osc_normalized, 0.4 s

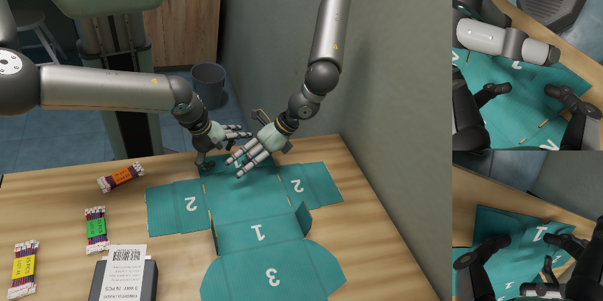R 389 179 825, 9 41 -91, -29 88 38, 48, tips 0 -34 131, 23 102 129, 0 31 130, -23 102 129. L 437 258 824, -9 -41 -91, -30 88 -37, 48, tips 0 34 130, 23 -102 130, 0 -31 131, -23 -103 129. Base. Camera 853 -90 1515, -54 33 -77, 42 90 9

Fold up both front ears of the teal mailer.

[-0.002, -0.018, 0.157, 0.000, 0.000, 0.000, 0.26, 0.000, 0.010, -0.001, 0.000, 0.000, 0.000, 0.000, 0.000, 0.000, 0.000, 0.000, 0.000, 0.009, 0.021, 0.158, 0.000, 0.000, 0.000, 0.25, 0.000, 0.000, 0.000, 0.000, 0.000, 0.000, 0.000, 0.000, 0.000, 0.000, 0.000, 0.000, 0.000, 0.000, 0.000]
